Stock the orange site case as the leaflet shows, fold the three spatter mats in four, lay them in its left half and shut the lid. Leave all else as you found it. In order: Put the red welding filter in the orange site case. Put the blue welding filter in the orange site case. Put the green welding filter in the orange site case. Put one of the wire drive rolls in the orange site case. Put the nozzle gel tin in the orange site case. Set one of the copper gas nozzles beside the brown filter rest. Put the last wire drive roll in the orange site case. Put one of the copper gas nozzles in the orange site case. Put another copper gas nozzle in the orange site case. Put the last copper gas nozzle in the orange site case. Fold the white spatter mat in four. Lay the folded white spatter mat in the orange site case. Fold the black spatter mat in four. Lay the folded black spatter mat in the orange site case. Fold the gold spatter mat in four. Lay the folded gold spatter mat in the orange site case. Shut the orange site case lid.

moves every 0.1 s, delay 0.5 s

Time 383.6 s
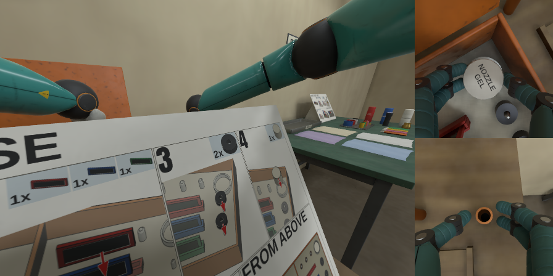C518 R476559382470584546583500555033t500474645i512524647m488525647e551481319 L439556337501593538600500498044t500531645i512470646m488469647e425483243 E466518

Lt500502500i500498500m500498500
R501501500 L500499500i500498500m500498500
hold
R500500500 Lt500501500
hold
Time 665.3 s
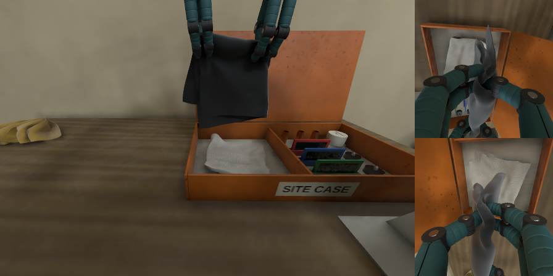C528 R528494331493597524500524403000t500492642i512510644m488510645e591444273 L498491331509597524500476597000t500505642i512492645m488492645e427443280 E500528

B502490500
B501492500
B501494500
hold
B500499500
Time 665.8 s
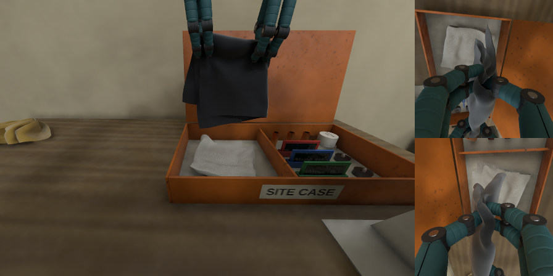C528 R528494331493597524500524403000t500492642i512510644m488510645e592443273 L498491331509597524499476597000t500505642i512492645m488492645e428443280 E500528

hold
hold
hold
hold
hold
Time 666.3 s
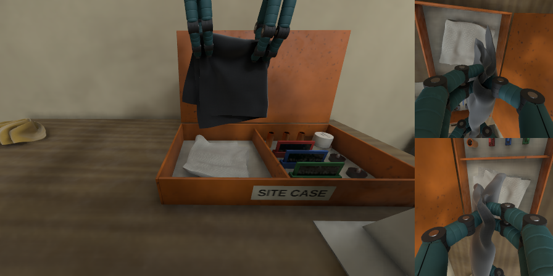C528 R528494331493597524500524403000t500492642i512510644m488510645e591444273 L498491331509597524500476597000t500505642i512492645m488492645e427443280 E500528

hold
hold
hold
hold
hold
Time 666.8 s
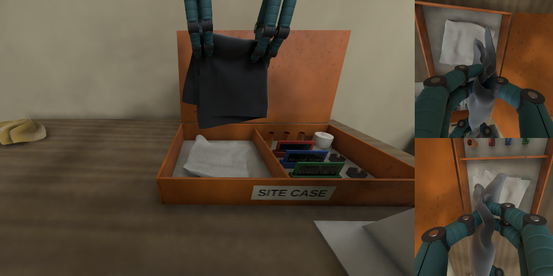C528 R528494331493597524500524403000t500492642i512510644m488510645e591443273 L498491331509597524499476597000t500505642i512492645m488492645e427443280 E500528

hold
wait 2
R500501505500499500500 L500501504500499500500
R500502511 L500502510500498500500
R499504517501498500500 L499505516501497500500
R499505522501497500500 L499505520501497500500
